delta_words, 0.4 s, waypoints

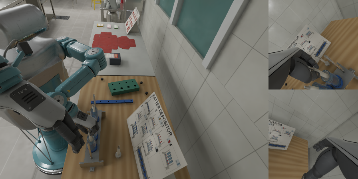R -140 314 168, 0 100 0, 91 0 -41, 96, tips 15 -12 123, 21 106 124, 4 106 125. L -141 623 345, 4 100 3, -100 3 6, 6, tips 15 -35 124, 24 -57 125, 7 -56 126. Base. Camera 856, 8 69 72, 99 -11 0

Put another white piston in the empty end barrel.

R right 0 L left 1 down 36 tipaway 0 close 6t500493498i499503499m500504498 B500500500
